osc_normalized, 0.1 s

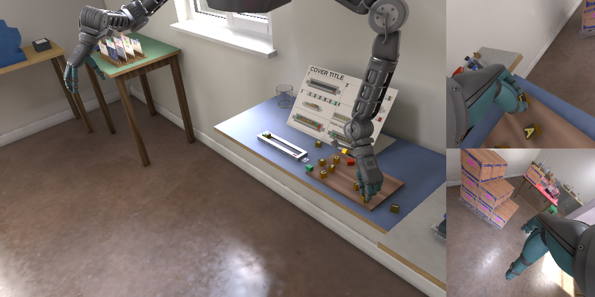R 583 -254 430, 0 0 -100, 100 0 0, 96, tips 15 -12 123, 21 106 124, 4 106 125, -13 107 122. L 163 596 30, -1 0 -100, -60 -80 0, 10, tips 15 -29 124, 15 -63 125, 6 -44 67, -10 -41 58. Base. Camera 1063 957 891, -54 -63 -56, -68 72 -14

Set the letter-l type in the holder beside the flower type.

[0.000, 0.000, 0.000, 0.000, 0.000, 0.000, -1.00, 0.000, 0.000, 0.000, 0.000, 0.000, 0.000, 0.000, 0.000, 0.000, 0.000, 0.000, 0.000, -0.009, -0.028, 0.081, 0.000, 0.001, -0.014, 1.00, 0.000, 0.000, 0.000, 0.000, 0.000, 0.000, 0.000, 0.000, 0.000, 0.000, 0.000, 0.000, 0.000, 0.000, 0.000]
